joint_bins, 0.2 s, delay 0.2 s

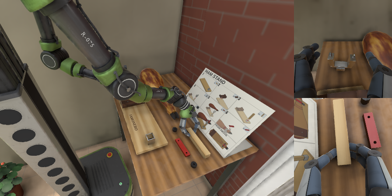R joints -8 18 46 -60 -46 -137, 564 -300 22, -12 -56 -82, -98 20 0, 24, tips 0 -20 144, 12 21 146, -12 21 146. L joints -41 -14 92 -74 -68 -157, 413 217 155, 26 87 -43, 96 -29 0, 118, tips 0 68 145, 12 -67 146, -12 -67 146. Torso joints 750. Base. Camera 108 -616 646, 39 69 -61, 87 -49 0

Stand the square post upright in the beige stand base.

131 110 178 146 114 122 17 128 128 128 128 128 128 128 128 128 128 128 128 128 128 128 237 128 128 128 128 128 128 128 128 128 128 128 128 128
